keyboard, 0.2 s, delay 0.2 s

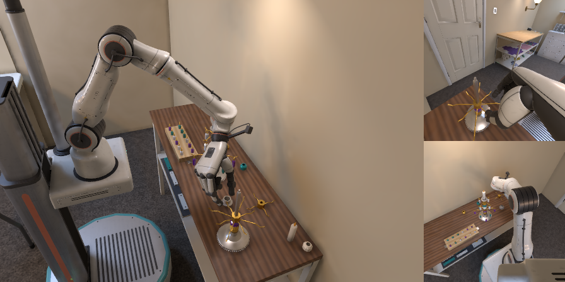R 72 762 684, 35 89 -31, -68 1 -73, 23, tips 21 35 176, 22 98 178, 9 61 105, -14 57 94, -30 55 85. Base. Camera 945, 2 60 80, 100 -3 0

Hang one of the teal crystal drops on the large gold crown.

> a29 r1 w39 i1 q4 x1
